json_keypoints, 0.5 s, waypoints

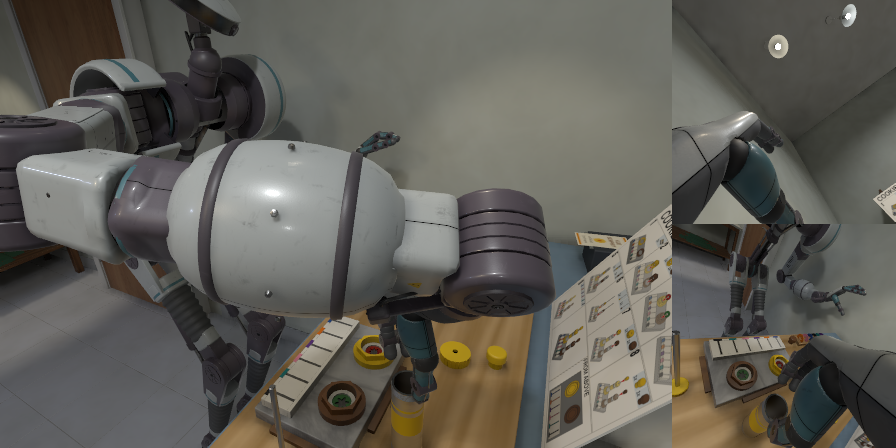R 754 -320 167, -1 -1 -100, -65 76 0, 55, tips 21 20 153, 33 96 155, 9 96 155. L 477 313 249, 100 -1 -2, -2 9 -100, 119, tips 21 14 152, 30 -130 154, 6 -130 154. Base. Camera 876 -690 543, -47 79 -40, 87 49 -5
{"right": {"points": [754.3, -319.2, 287.5, 778.1, -348.4, 167.5, 729.2, -291.4, 167.5], "thumb": [21.2, 20.2, 153.4], "index": [33.4, 95.8, 154.9], "middle": [8.7, 95.5, 154.8]}, "left": {"points": [356.7, 314.3, 250.9, 475.6, 319.4, 179.7, 477.8, 307.4, 318.2], "thumb": [21.4, 13.6, 151.9], "index": [29.9, -129.7, 153.6], "middle": [5.8, -130.2, 154.5]}, "base": [0.0, 0.0, 0.000]}

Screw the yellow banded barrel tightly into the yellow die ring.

{"right": {"points": [754.7, -319.8, 249.8, 776.3, -346.7, 129.7, 731.5, -294.0, 129.8], "thumb": [21.2, 24.7, 153.4], "index": [33.4, 91.8, 154.9], "middle": [8.7, 92.0, 154.8]}, "left": {"points": [356.8, 313.8, 251.9, 475.3, 318.3, 179.9, 478.3, 307.1, 318.4], "thumb": [21.4, 13.5, 151.9], "index": [29.9, -129.6, 153.6], "middle": [5.8, -130.1, 154.5]}, "base": [0.1, 0.0, 0.000]}
